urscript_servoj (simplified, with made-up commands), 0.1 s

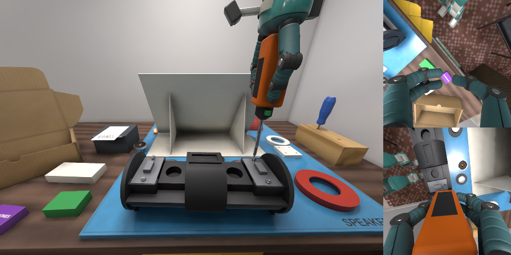R joints 90 65 -62 111 -80 98 -95, 416 -187 1046, 0 -2 -100, 95 -32 1, 35, tips 0 -29 145, 12 23 146, -12 24 146. L joints 75 82 -57 131 98 -89 16, 336 252 998, 1 -1 -100, -63 77 -1, 15, tips 0 17 129, 12 -15 131, -12 -15 131. Torso joints 483. Base. Head -9 23. Camera 200 -15 1076, 91 -15 -39, -16 -99 0
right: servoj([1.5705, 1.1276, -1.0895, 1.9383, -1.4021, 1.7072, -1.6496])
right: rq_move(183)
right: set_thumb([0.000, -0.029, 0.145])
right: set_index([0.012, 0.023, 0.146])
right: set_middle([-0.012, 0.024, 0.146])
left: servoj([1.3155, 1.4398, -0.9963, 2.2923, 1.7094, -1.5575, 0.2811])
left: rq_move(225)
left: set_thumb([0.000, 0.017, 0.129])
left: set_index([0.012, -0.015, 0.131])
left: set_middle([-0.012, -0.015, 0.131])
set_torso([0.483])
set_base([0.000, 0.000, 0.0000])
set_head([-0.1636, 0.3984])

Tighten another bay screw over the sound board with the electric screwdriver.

right: servoj([1.5721, 1.1266, -1.0886, 1.9359, -1.4009, 1.7091, -1.6501])
right: rq_move(214)
right: set_thumb([0.000, 0.002, 0.132])
right: set_index([0.012, -0.002, 0.135])
right: set_middle([-0.012, -0.003, 0.136])
left: servoj([1.3147, 1.4408, -0.9966, 2.2932, 1.7092, -1.5567, 0.2811])
set_base([0.000, 0.000, -0.0002])
